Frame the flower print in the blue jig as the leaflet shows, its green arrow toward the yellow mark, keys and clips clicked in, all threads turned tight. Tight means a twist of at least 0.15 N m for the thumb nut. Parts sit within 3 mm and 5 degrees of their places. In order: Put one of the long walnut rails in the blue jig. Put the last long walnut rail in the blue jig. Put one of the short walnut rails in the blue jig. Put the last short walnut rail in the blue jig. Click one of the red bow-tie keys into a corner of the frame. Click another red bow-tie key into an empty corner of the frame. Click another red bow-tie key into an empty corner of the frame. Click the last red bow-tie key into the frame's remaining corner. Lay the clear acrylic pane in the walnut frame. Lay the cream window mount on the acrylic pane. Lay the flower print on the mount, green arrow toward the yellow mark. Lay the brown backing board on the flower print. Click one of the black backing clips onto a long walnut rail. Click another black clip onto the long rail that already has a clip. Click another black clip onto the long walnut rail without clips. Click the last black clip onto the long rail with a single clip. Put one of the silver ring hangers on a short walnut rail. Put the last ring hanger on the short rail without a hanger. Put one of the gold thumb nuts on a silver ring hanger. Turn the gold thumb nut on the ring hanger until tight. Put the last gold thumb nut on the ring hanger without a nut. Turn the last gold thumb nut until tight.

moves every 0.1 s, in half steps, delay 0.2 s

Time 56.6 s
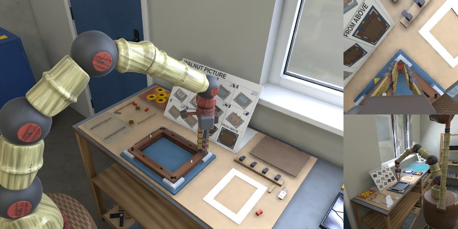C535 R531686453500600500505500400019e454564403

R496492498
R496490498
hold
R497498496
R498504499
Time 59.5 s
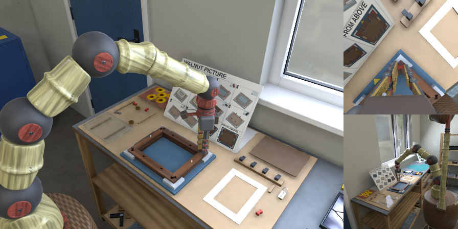C535 R531687453500600500505500400019e454565404

R496504498
R498506499
R498506499
R498508499499500497500
R498510499
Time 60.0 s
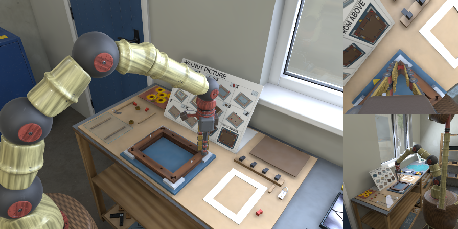C535 R531688453500600500505500400019e454565403

R498510499500500500500
hold
R498508499
R496506498500500500500
hold
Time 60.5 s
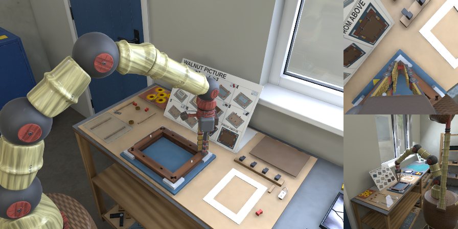C535 R531688453500600500505500400019e455565404

R498498499
hold
hold
hold
hold
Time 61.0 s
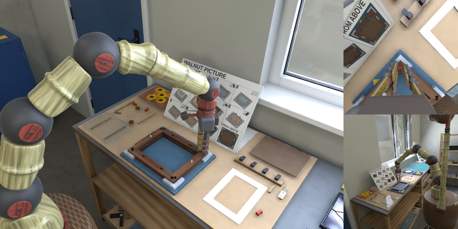C535 R531688453500600500505500400019e455565404

hold
hold
R498498499500500500510
R498498499500500500507
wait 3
R498498499
R498496499
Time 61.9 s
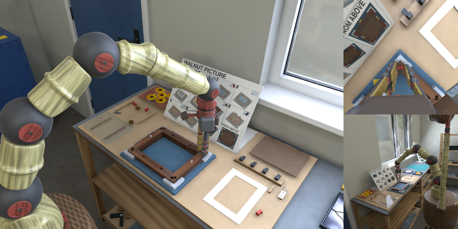C535 R531688453500600500505500400026e455565404

R498490499
R498486499
R498484499
R498488499
hold
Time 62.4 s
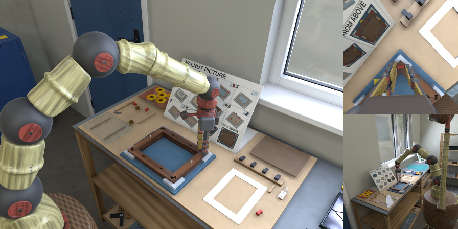C535 R531687453500600500505500400026e454564403

hold
R498498499500500500486
hold
hold
hold
hold
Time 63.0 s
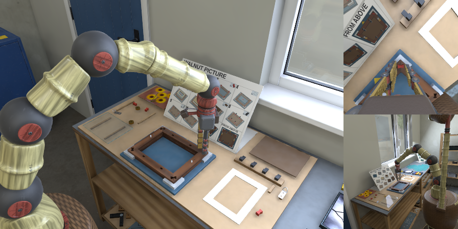C535 R531686453500600500505500400026e454564403

hold
hold
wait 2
R498500499
R498504499
R498510499
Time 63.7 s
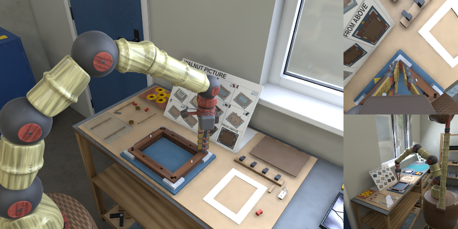C535 R531686453500600500505500400012e454564403

R498512499
R498510499
R498512499
hold
hold
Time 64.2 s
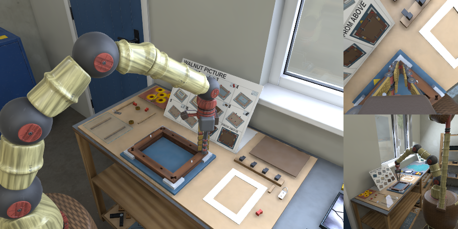C535 R531688453500600500505500400012e455565404

R502478492500502500522
R507450481500508500500
R528446449501522498500
R545470413500534500500
R559490393500542500500
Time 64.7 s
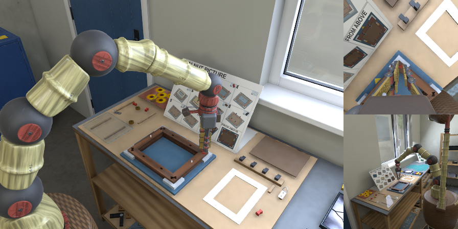C535 R533682451500600500500500400012e454563402

R566496392500546500500
R564496393500546500500
R563496395498546499500
R561494394499546497500
R562496392499546497500
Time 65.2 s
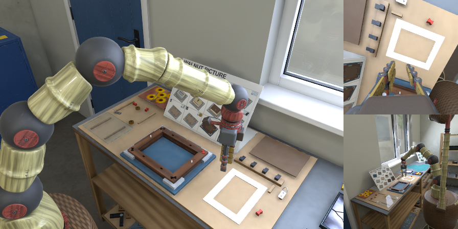C535 R549680423499600501461500408034e460563391

R562496392498546499500
R560498396498544499500
R553500410498538499500
R542504427498532499500
R525516456499520497500
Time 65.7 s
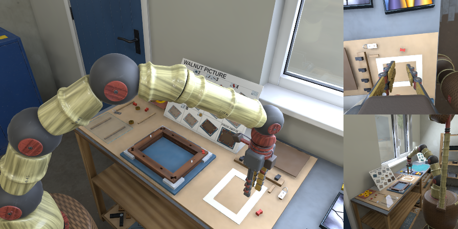C535 R566680395500600501427500432034e470568379

R509526482499508497500
R499526497
R497518501
R497508501
R496504498
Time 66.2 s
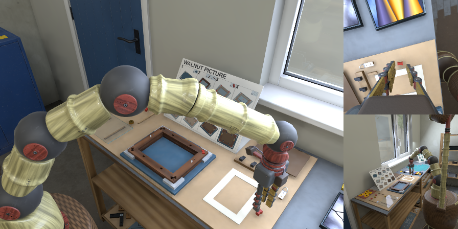C535 R571686387500600500419500441034e475573375

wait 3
R497496501
hold
R496496503
hold
hold
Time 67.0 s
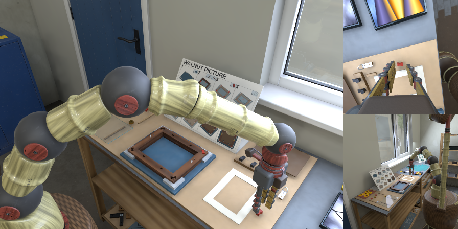C535 R571687387500600500419500441034e476574375

hold
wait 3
R500510500500502500500
R502524501499502502500
R502528501
R499520502
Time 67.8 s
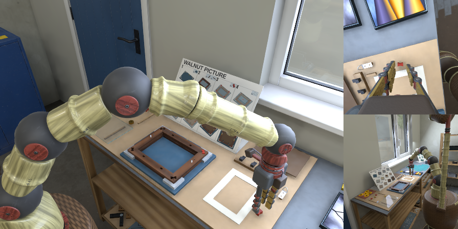C535 R572689387500600500419500442034e476574375

R497508501
R496502498501500498478
R498500499
R498502499
hold
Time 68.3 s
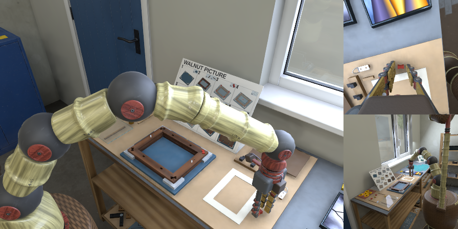C535 R572694387500600500419500442034e478577376

hold
hold
hold
hold
hold
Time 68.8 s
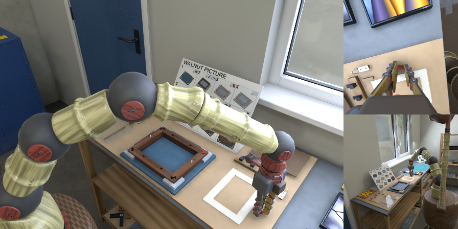C535 R572695387500600500419500442020e479577376

R497466501
R492438503500502500490
R469430511500506500500
R437448522499512502500
R410468535500520500500
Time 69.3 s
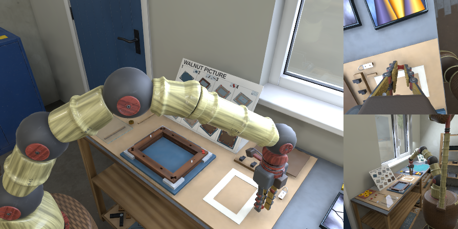C535 R571687388500600500418500443019e476574375

R392486544502524501500
R384498546501526503500
R384498546501526503500
R384498546501526503500
R382498545502526501500
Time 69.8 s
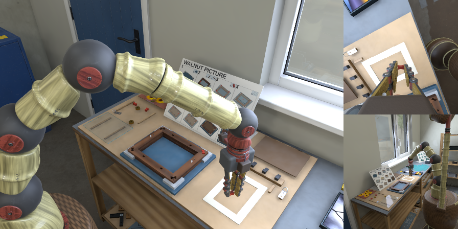C535 R545682398500600500408500460019e458560378

R384498546502528501500
R385498544501526503500
R397498539501524503500
R412498536501520503500
R432498528501516503500
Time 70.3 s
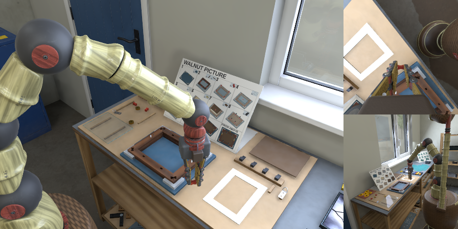C535 R515682410500600500401500483019e438550380

R450498519502512501500
R469500511502506501500
R484502505
R495502502499502502500
R498502499
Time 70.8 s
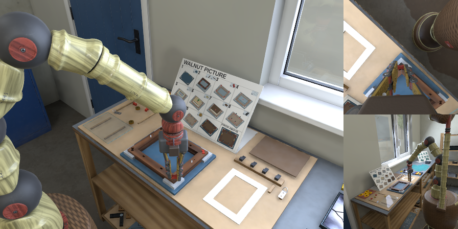C535 R501682416500600501400500495019e427547380

R498500499
hold
hold
hold
hold
R501498498
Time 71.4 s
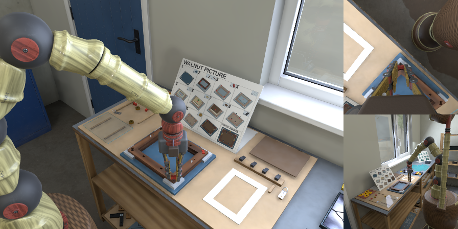C535 R500683416499600500400499495019e428547381

hold
R499498497
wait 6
R497498510
R497498519501498498500
R497500519
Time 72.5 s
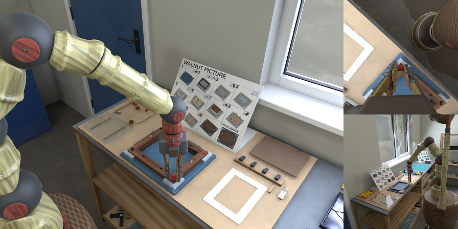C535 R501683416499600500400499495019e428547381

R498504513
R499504506
R499504502
R498504499
R499506497
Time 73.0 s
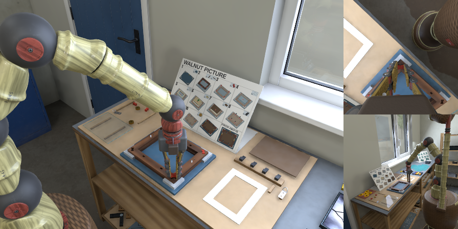C535 R500685419500600500400500495019e429548382

R499508497
R498508499
R498504499
hold
hold
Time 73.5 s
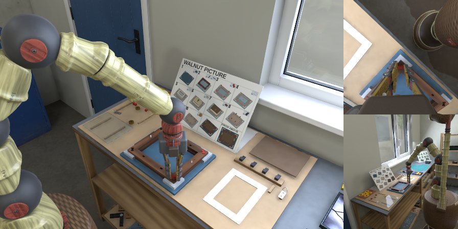C535 R501687419500600501400500495019e430549383

R498496499500500500510
R498498499500500500507
hold
hold
R498496499
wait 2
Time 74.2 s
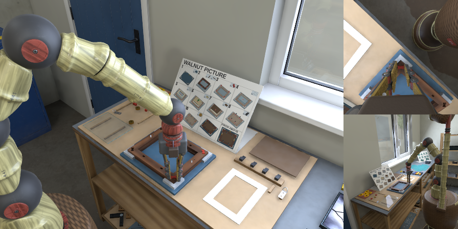C535 R500688419500600500400500495025e430549383

R498492499
R500488500
R500486500
R498488499
R498490499
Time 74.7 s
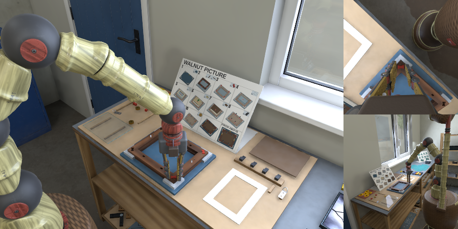C535 R501686420500600501400500495026e430549383

hold
hold
R498498499499500502486
hold
R498498499500500500500
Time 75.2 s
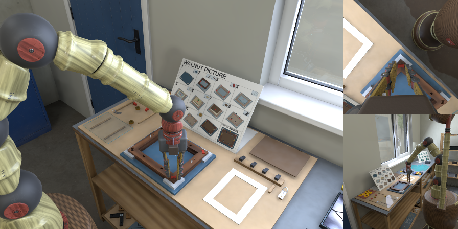C535 R500685420500600500400500495026e429548382

R498496499
hold
hold
hold
hold
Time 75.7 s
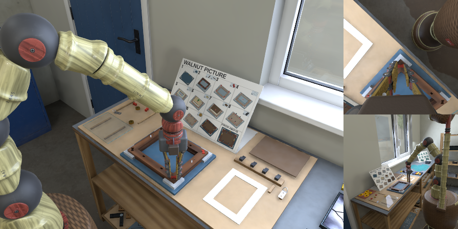C535 R500685420499600500400499495015e429548383

R498498499
R498502499
R498508499
R498512499
R500514500
R498510499
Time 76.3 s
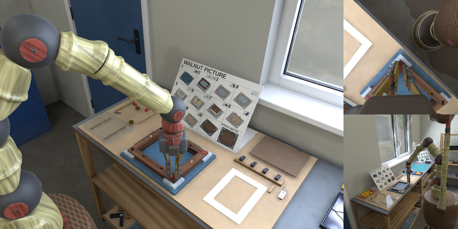C535 R500686420499600500400499495012e430549383

R498510499
R498512499
hold
hold
R498492499
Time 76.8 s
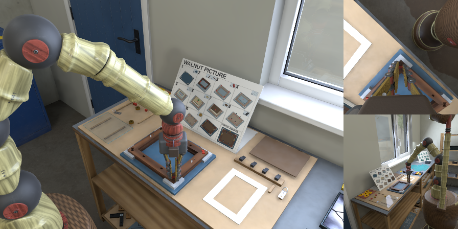C535 R501688420500600500400500495012e431549384

R496474503500498500522
R489456530500492500500
R477452562501482498500
R469468594501474498500
R463490611500470500500
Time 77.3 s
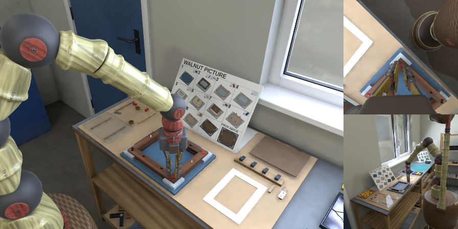C535 R500683422499600500400499492012e428548383

R463500620499468502500
R463498620502468501500
R464496619502468501500
R462496618502468501500
R464498619502468501500
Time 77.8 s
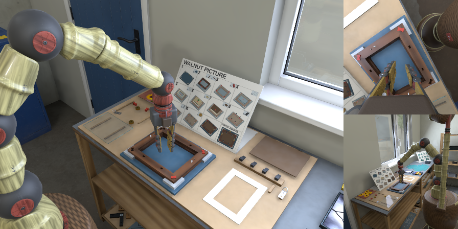C535 R491680452500600499406500466034e428550394

R466498619504468502500
R466498619504466502500
R465498617502466501500
R465496617502468501500
R465496617502468501500
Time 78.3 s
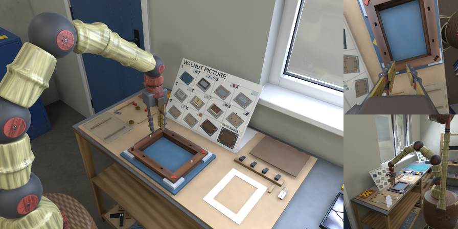C535 R482680484500600499421499439034e429556411

R467498618503468499500
R467498618503468499500
R467496618502468501500
R466498615502468501500
R470502602504472502500
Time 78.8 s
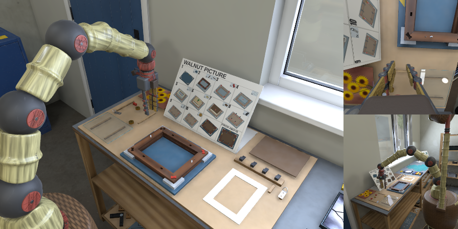C535 R472680516500600498442499418034e429566431

R475506579504478502500
R488516545503486499500
R495526518503494499500
R499524502
R501516498
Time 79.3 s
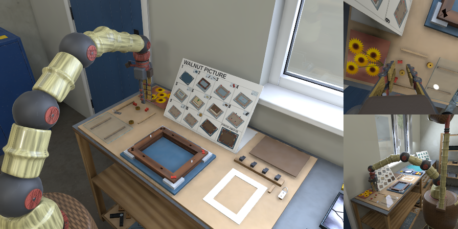C535 R465682540500600498462499407034e428580447

R500510496
R499506497
R501502498
hold
hold
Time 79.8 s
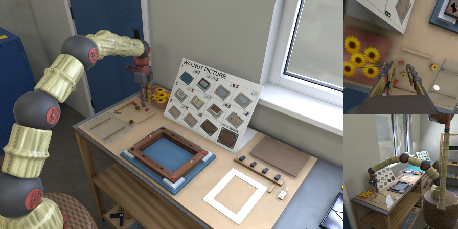C535 R465687541500600499463499407034e428582448

hold
hold
hold
R500494496
R501494494
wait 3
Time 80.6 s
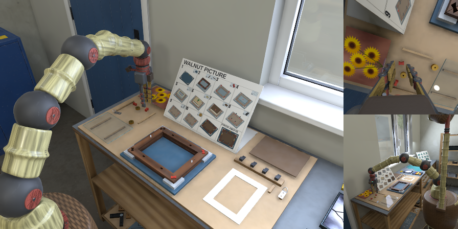C535 R465687541500600500463500407034e428582448

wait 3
R500512496500504500500
R503526495500508500500
R503528495500508500500
R502518496
R499510497
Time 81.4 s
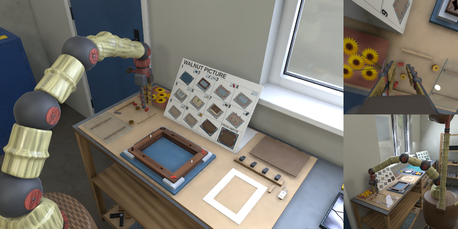C535 R465690540500600499460499408034e429583449

R499506497500500500478
R499502497
hold
hold
hold
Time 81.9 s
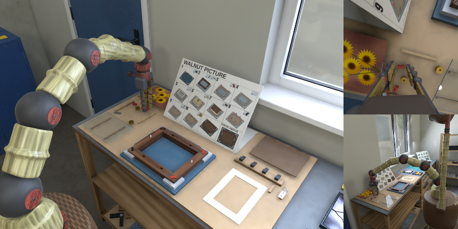C535 R465695540500600499458499409034e429585450

hold
hold
hold
hold
R503454490502504501500
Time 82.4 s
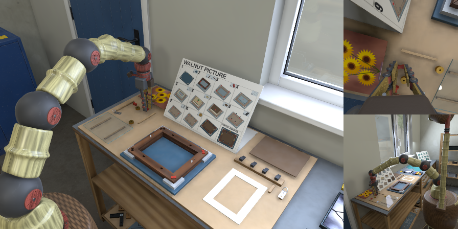C535 R465694540500600499458499409020e429585450

R509416478502512501490
R524420445502530501500
R538462409499550502500
R548490390499564502500
R550496384498568499500
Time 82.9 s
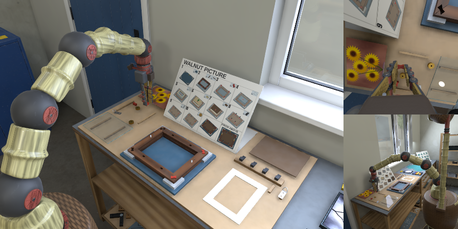C535 R467683535500600500449500414019e429577443

R550498382498568499500
R549496383498568499500
R545496395497562501500
R539498410497552501500
R529498430498540499500
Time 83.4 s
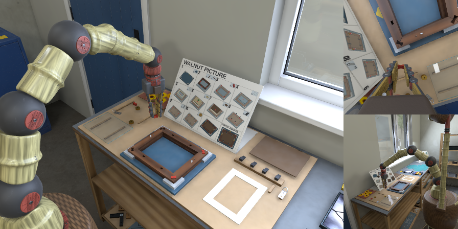C535 R480682505499600501408500460019e432564424

R522498448498528499500
R512498468500518500500
R507502481500510500500
R504502493
R502504496
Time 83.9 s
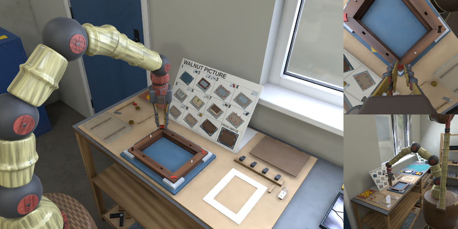C535 R488682488499600501400499493019e433559415

R499500497500500500500
R499498497
hold
hold
hold
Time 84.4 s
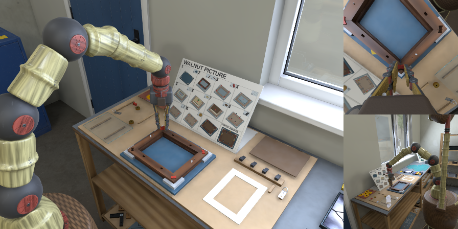C535 R488683487499600500400499495019e434559415

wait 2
R500498509
R500500518
R500504518
R499504511
R498504504
R500502500
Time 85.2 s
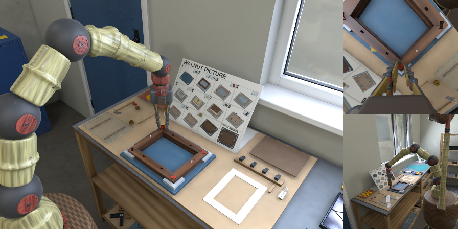C535 R488684491499600500400499495019e434561417

R501504498
R502506496
R500508496
R499506497
R501502498
